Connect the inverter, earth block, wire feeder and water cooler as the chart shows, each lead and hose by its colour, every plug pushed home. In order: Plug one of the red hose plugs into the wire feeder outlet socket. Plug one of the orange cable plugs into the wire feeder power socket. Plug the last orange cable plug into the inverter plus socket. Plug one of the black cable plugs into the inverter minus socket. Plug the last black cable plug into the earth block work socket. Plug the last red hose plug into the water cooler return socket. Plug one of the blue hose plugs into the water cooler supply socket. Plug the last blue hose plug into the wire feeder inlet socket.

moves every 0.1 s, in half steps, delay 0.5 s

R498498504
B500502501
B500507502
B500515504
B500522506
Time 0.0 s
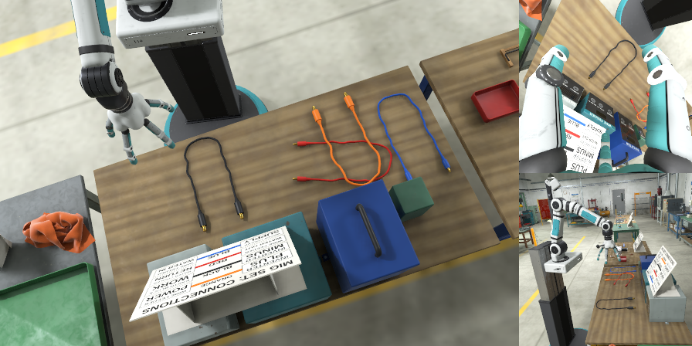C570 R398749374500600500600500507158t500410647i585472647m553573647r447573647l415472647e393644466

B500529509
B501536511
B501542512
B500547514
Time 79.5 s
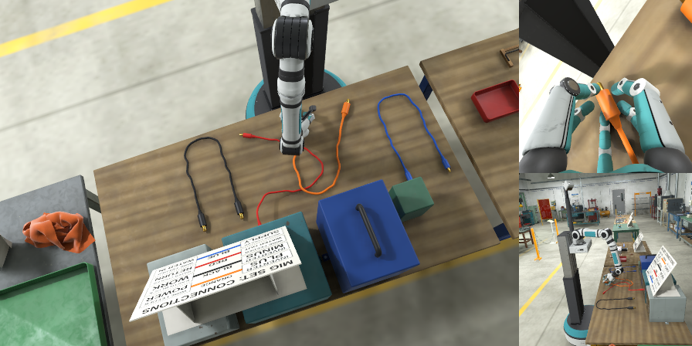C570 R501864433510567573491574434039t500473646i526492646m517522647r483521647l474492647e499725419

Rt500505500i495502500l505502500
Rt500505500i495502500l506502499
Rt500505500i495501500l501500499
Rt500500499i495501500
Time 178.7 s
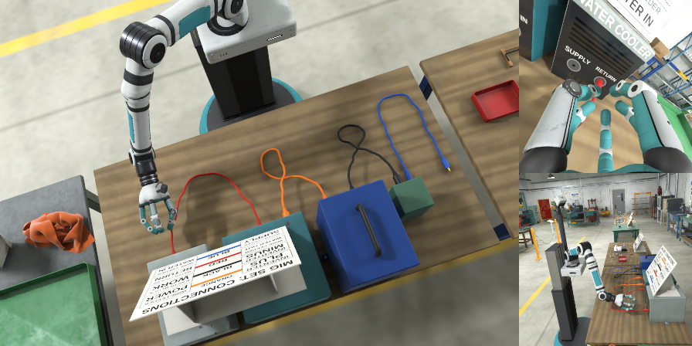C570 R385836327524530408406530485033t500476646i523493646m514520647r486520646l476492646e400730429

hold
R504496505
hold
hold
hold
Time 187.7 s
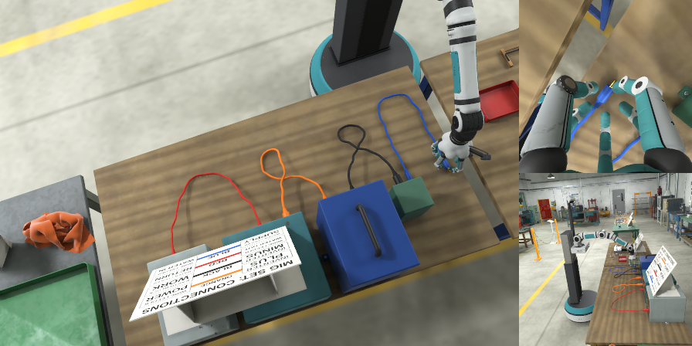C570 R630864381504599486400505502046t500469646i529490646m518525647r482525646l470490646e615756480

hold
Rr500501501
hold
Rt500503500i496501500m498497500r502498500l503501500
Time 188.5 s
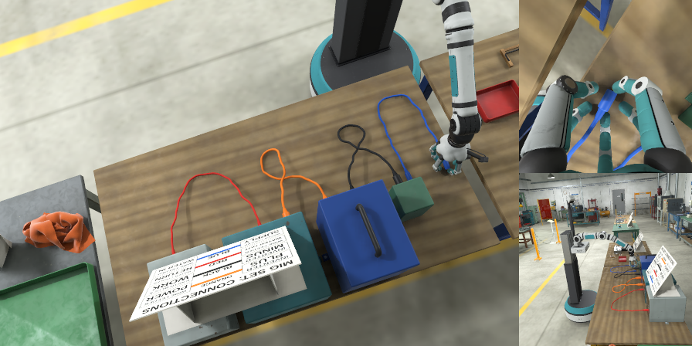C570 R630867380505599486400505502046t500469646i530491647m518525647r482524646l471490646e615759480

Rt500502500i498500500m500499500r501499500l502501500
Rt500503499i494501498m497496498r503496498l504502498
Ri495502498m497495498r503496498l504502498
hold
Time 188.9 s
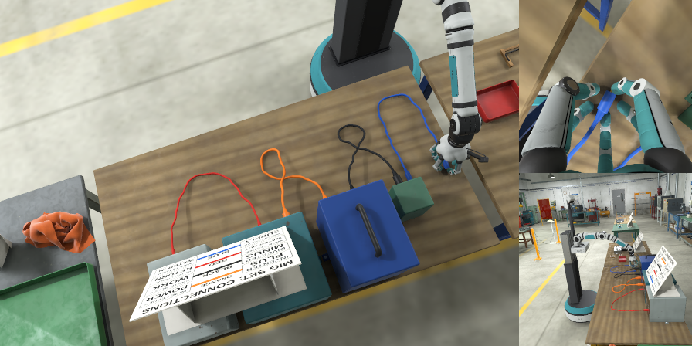C570 R630867380505599485400505502038t500473646i526492647m516522647r484522646l474491646e615758480

Rm498498499
Rr501498499
hold
hold
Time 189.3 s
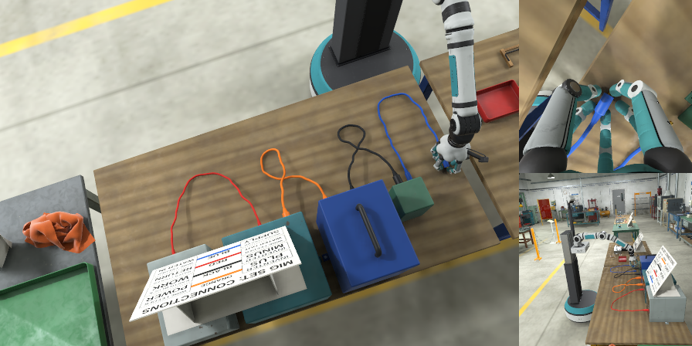C570 R630867380505599485400505502030t500476646i522493646m514518646r487519646l477493646e615758480

hold
R500500504490500497500
R498498507478500493500
R497494510469500493500
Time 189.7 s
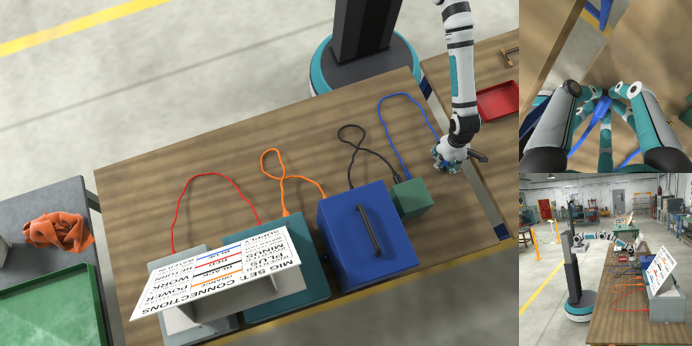C570 R630867380505599485400505502026t500477645i520494645m511515645r488518645l478493645e615758480

R497494510464500490500
R497494508469500491500l501501500
R496494506478500493500
R497496503486500497500
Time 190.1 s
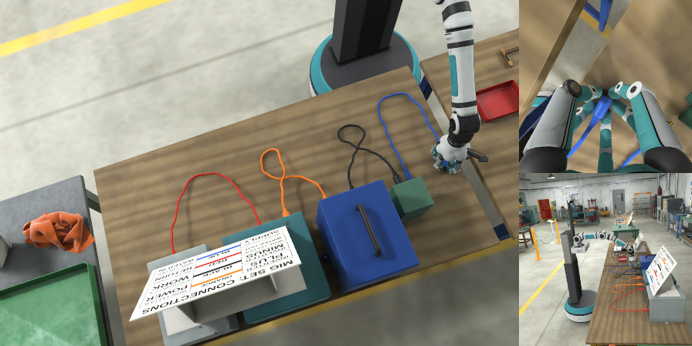C570 R630867380506598480400507502026t500478645i520494645m511515645r488518645l479493645e615752481

R500496504490500497500
R500496504490500497500
R500496504490500495500
R500498504490500495500
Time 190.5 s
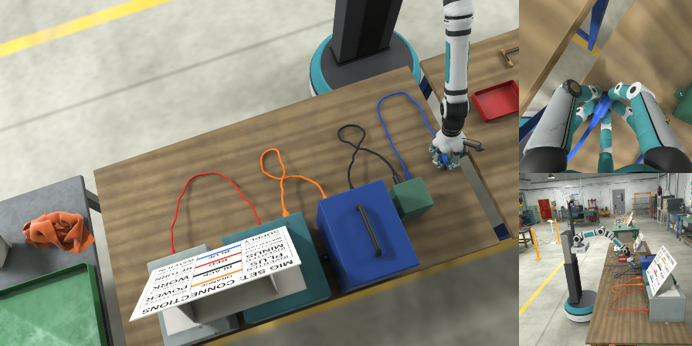C570 R630866381512590459401513500026t500478645i519494645m511515645r489518645l479493645e614741483

R497498503490500497500
R495498504491500499500
hold
Rt500501500i499500500l502501499
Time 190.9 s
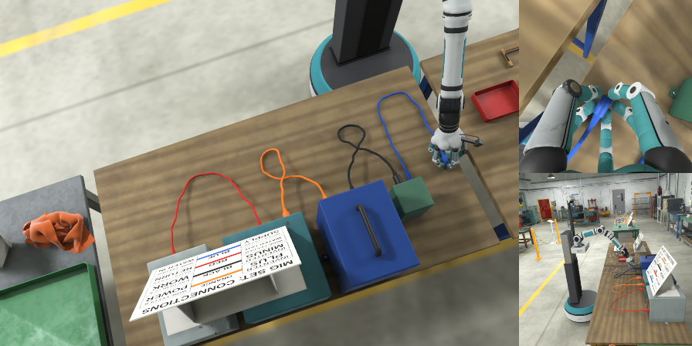C570 R630866381514586451401516499026t500478645i519494645m511515645r489518645l479493645e613739484

hold
hold
R500498504497500497500
R500498506495500498500
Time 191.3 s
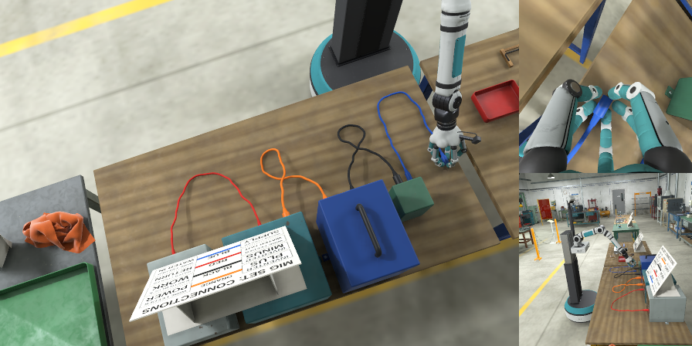C570 R629866382516583446402517498026t500478645i519494645m511515645r489518645l479493645e613738484

R498498505495500498500
R500498504495498498500
R500498504495500498500
R500498504493500498500
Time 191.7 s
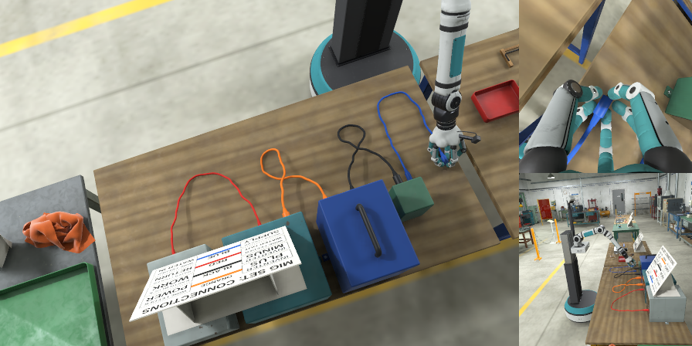C570 R629866381516582446402517498025t500478645i519494645m511515645r489518645l479493645e613738484

R500498504493500498500
R498498505490500497500
R498498505486500497500
R496498506483500496500m500499500r500498500
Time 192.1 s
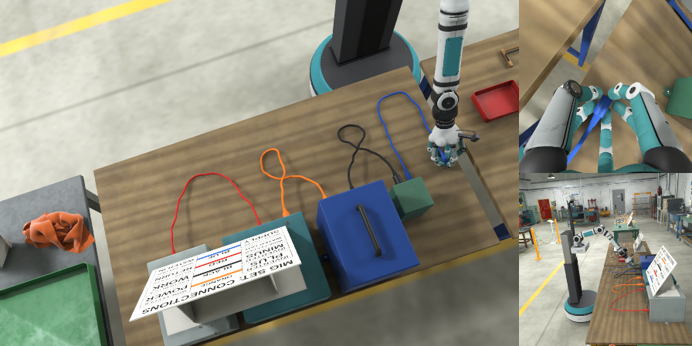C570 R629866382518580443402519497025t500478645i519494645m511515645r489518645l479493645e612737484

R497498508478500493500
R496498506476500492500
R495498504483500496500i499500499m499499500
Rt500499502i503499502m502504502r497502502l498501502
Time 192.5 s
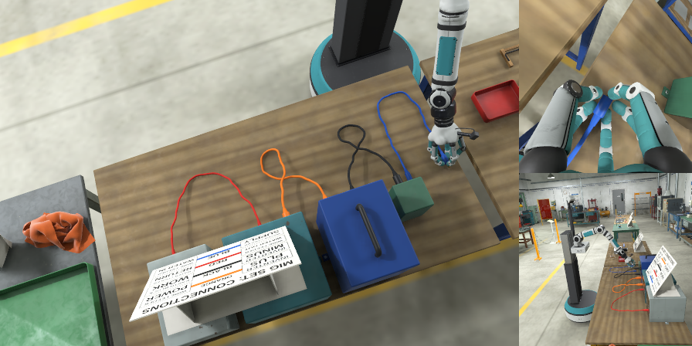C570 R630865382519576438402521496025t500478645i519494645m511515645r489517645l479493645e612737484

hold
Rt500499501r496502502l497501503
Rt500501500i500500501m500500501r498500501l497501501
Rt500505500i496501500m498496500r502497500l499501500
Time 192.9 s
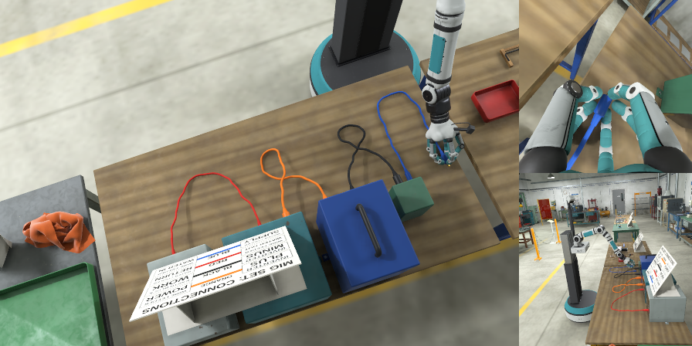C570 R629865383522565427403524492024t500478645i518494645m511515645r489517645l480492645e611738484

R501500502i494502500r503495500
Rt500505500i494502500m497496500
Rt500506499i494502499m497496500r500499499
Rt500506500i494502499m497496500r499500499
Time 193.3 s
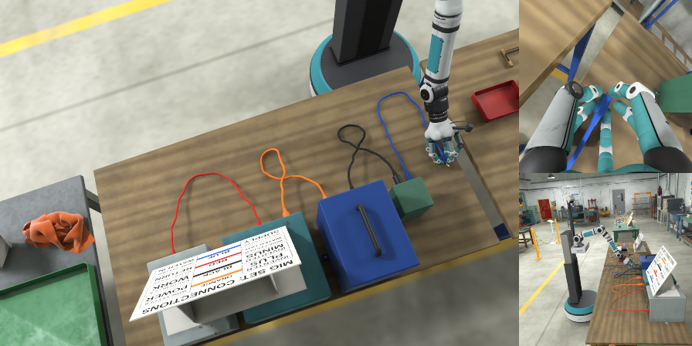C570 R629865383522564426403524492029t500477647i521493647m513518646r488518647l479492647e611738484

Rt500502500i499500499m497496500
Rt500499500m497496500
Rt500500499i499500499m499499499l500501500
R499494503t500508497i491503496m496494496r505492496l507503497
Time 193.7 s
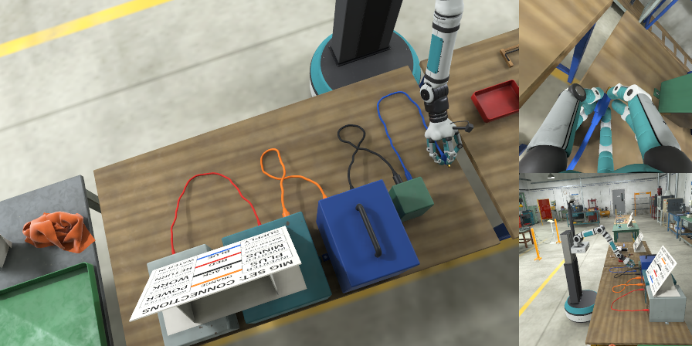C570 R629865383522564426403524492020t500483647i516495647m510514647r489516648l479492646e611738484

R499488503t500514493i484505491m491488490r510486491l514506492
R498476501t500515492i482506489m489484488r512483489l519507490
R498466501t500511494i489504494m491487491r508486492l513505493
R498454501i490503494
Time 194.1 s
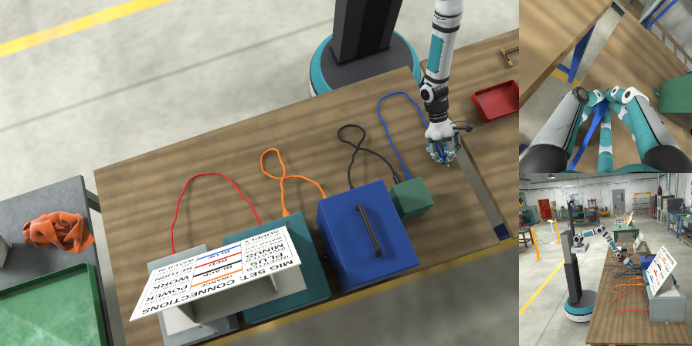C570 R629865383522564427403524492017t500485647i514496646m508511647r488517647l479492646e611738484

R500442500m492488491r506487493l511506494
R499438503
R499438503
R499448503
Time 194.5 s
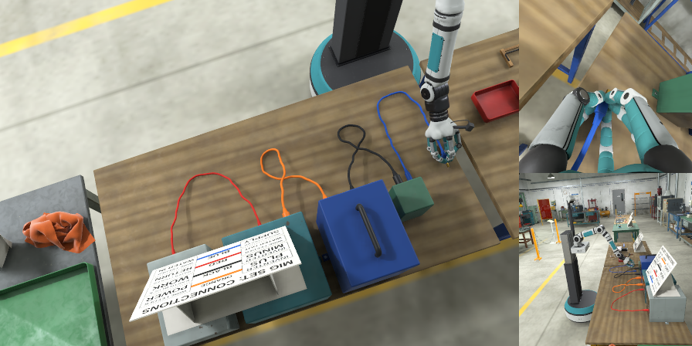C570 R629862383522564426403524492012t500488646i509497645m507510646r491516646l482493645e611735485

R500458500i490504494r505486492l511507493
R500474500
hold
R499496503
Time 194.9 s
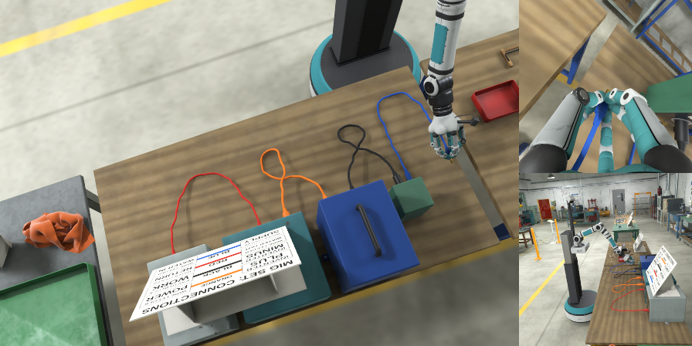C570 R629850383522564426403524492012t500488646i509497645m507510646r491516646l482493645e610725489

R499498503i491504494m493487491l511508493
hold
R497488508
R490462519
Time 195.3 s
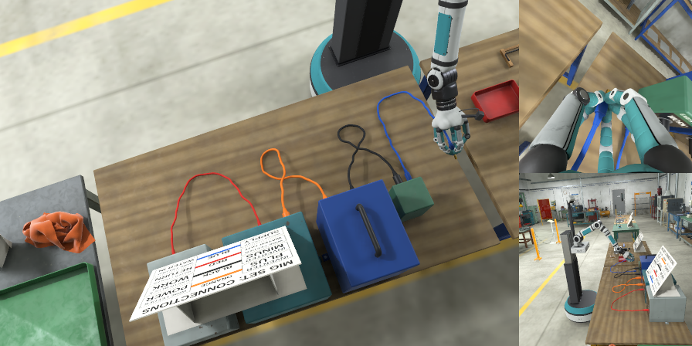C570 R629842383522564426403524492012t500488646i509497645m506510646r490516646l482493645e610721491

R483436532
R479420540t500512493i490504494r505485492l512509493
R477412545m493486491
R476406548t500513492i488505492m492485489r506483490l513510491
R473406551t500514491i486506491m491483488r507481489l515511490
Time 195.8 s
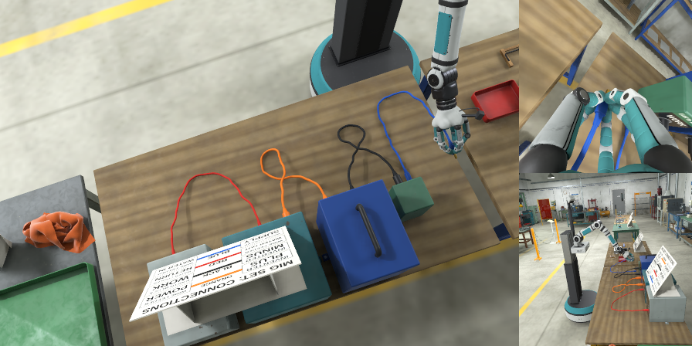C570 R629841384522564426403524492012t500488646i509497645m506510646r490516646l482493645e610718493

R470410555t500515491i485506490m490482487r508480488l516511489
R465416560
R459422565
R455428571
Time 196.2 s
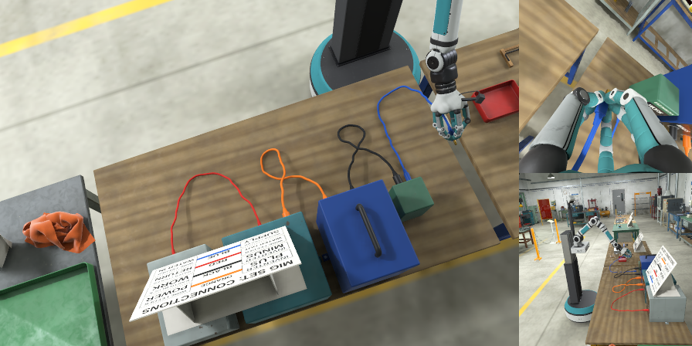C570 R624823393522564426403524492012t500488646i509497645m506510646r490516646l482493645e607703506

R452434574
R452438574
R453440572
R455446567
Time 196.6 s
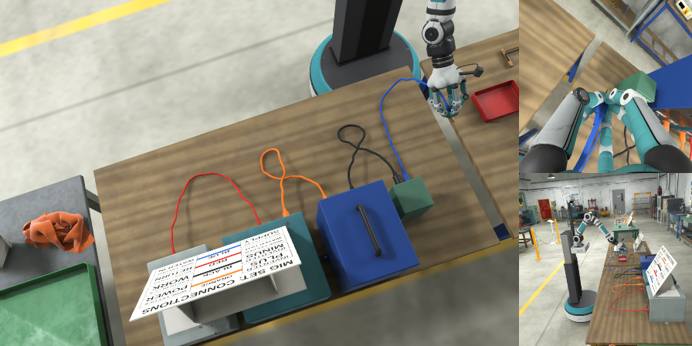C570 R617805405522564426403524492012t500489646i509498645m506510646r490516646l482493645e603689524

R460454558
R470464544i486506491r507479488l515512490
R485482523
hold
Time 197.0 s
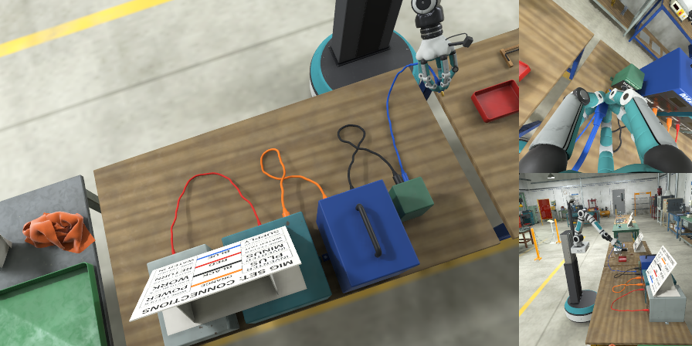C570 R607791420522563426403524492012t500489646i509498645m506510646r490516646l482493645e601681544

hold
hold
hold
hold
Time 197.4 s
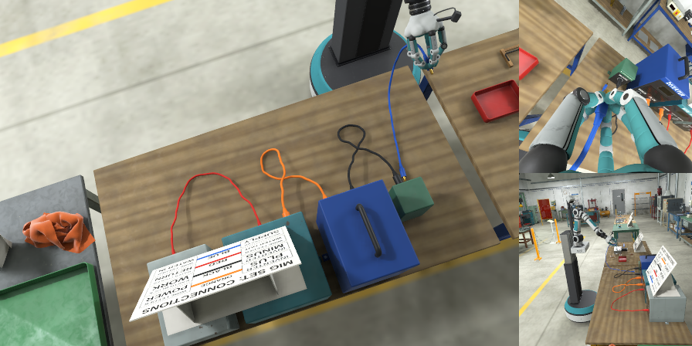C570 R599781431522563426403524492012t500489646i509498645m506510646r490516646l482494645e602679556

R499498503 B500498500
Ri487507491m491482487r507478487l515513490 B500494500
R496498501 B500487500
B500480500
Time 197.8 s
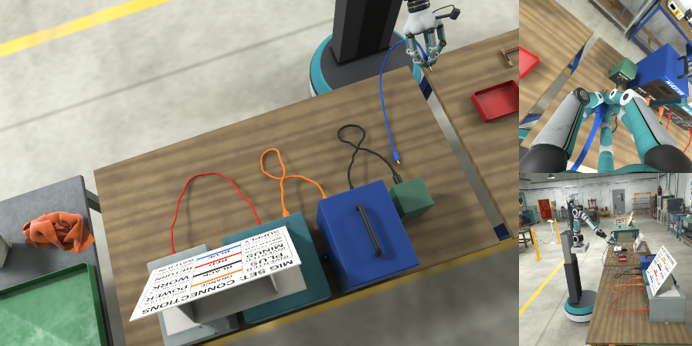C570 R599782431522564426403524492012t500489646i509498645m506510646r490516646l482494645e602679556

B500474500
B500469500
B500463500
B500457500
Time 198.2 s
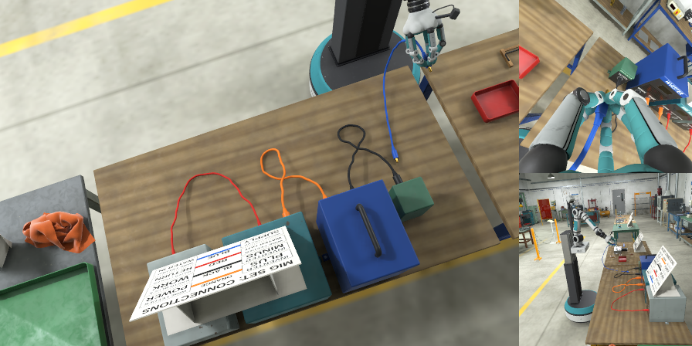C570 R598782431522564426403524492012t500489646i509498645m506510646r490516646l482494645e599679555

B500452500
B500448500
B500443500
B500439500
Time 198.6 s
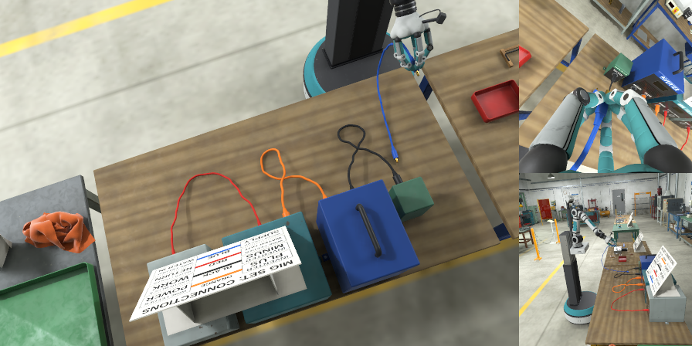C570 R586782427522564426403524492012t500489646i509498645m506510646r490516646l482494645e587679551

B500436500
B500434500
Ri488507491r506477486l515513489 B500432500
B500430500
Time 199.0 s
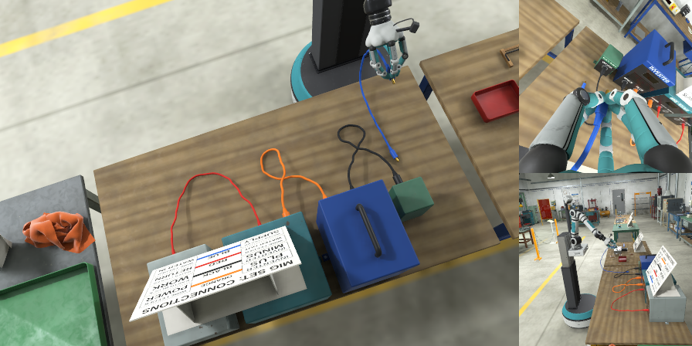C570 R566782421522564426403524492012t500489646i509498645m506510646r490516646l482494645e565679545

B500428500
B500428500
B500428500
B500429500
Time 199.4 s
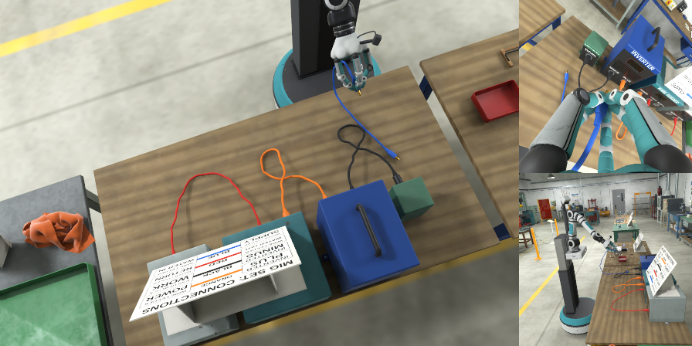C570 R539782413522564426403524492012t500489646i509498645m506510646r490516646l482494645e538679537

B500430500
Rt499515490i489506492m492482487l515514489 B500432500
B500435500
B500438500
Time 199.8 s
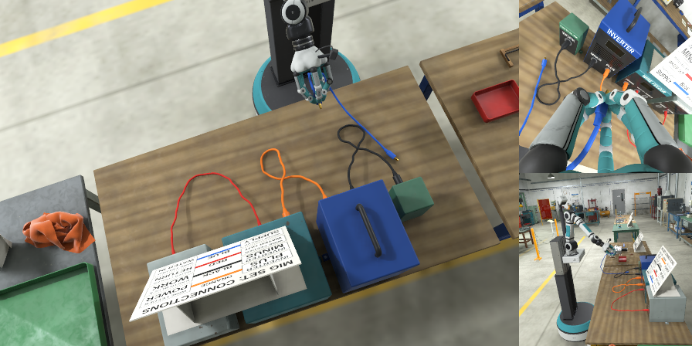C570 R509782404522564426403524492012t500489646i509498644m506510646r490516646l482494645e508679528

Rt499514491m492482488 B500441500
B500445500
B500449500
B500454500
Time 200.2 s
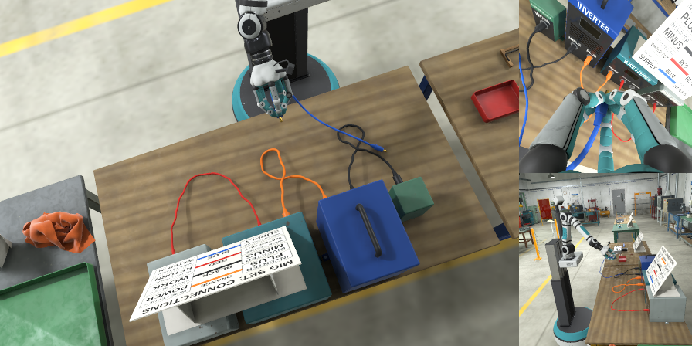C570 R480782395522564426403524492012t500489646i509498644m506510646r490516646l482494645e479679519

B500459500
B500465500
B500471500
Rt499514491i490506493l515515489 B500477500
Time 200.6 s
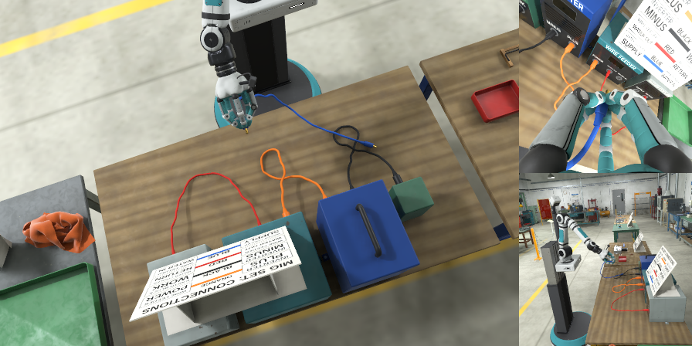C570 R455782388522564426403525492012t500489646i509498644m506510646r490516646l482494645e456679512

R503498503501500502500 B500483500
B500490500
B500496500
Rt499514491
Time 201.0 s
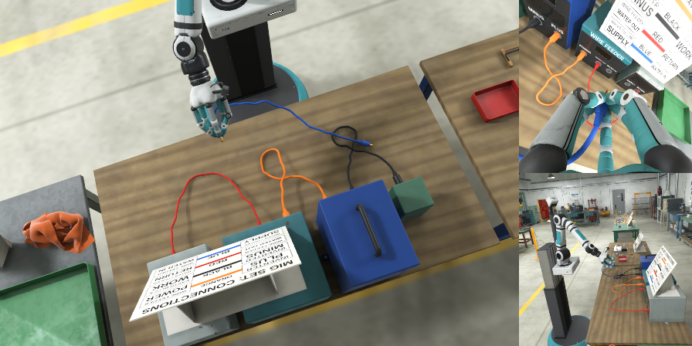C570 R439782383522564426403525492012t500489646i509498644m506510646r490516646l482494645e441679508

Rt499514491i490506494
Rt499514491
Rt499514491
Rt499514491
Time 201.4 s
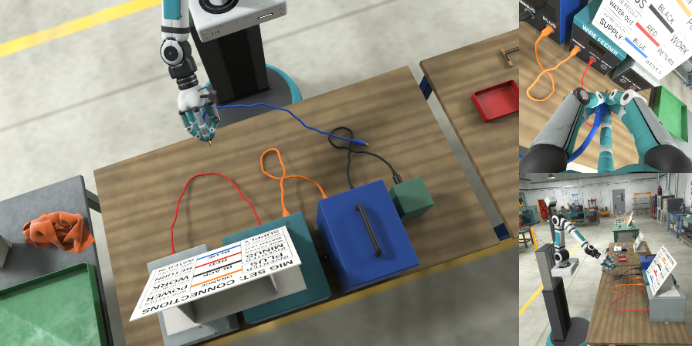C570 R433782381522564426403524492012t500489646i509498644m506510646r490516646l481495645e436679506

Rt499514491l516514488
Rt499514491r506476485
Rt499514491i491506493
Rt498514491
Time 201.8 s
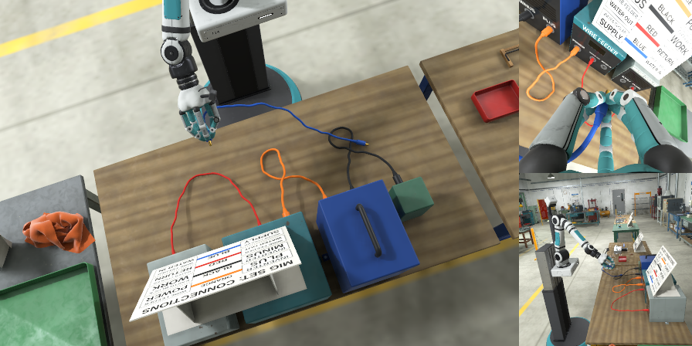C570 R433782382522564426403524492012t500489646i509498645m506510646r490516646l481495645e436679506

Rt498514491
Rt498514491i491506494
Rt498514491
Rt498514491
Rt498514491
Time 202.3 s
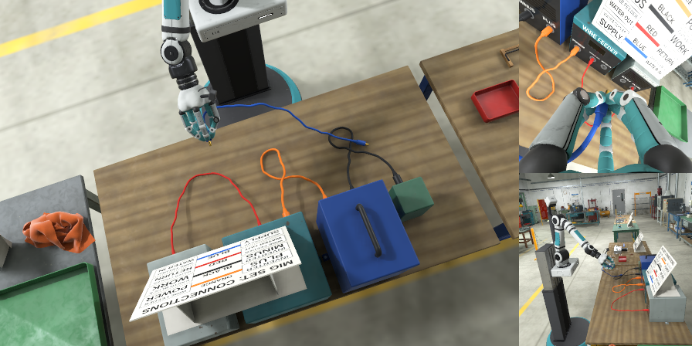C570 R433782382522564426403524492012t500489646i509498645m506510646r490516646l481495645e436679506

R496498501t498514491
R478500493t498514491
R452502486497500499500t498514491
R427504479496500500500t498514491
R414502471496500500500t498514491
R404504468495500498500t498514491
R400504468495500498500t498514491i492506495
R397504467496500500500t498514491m493482488
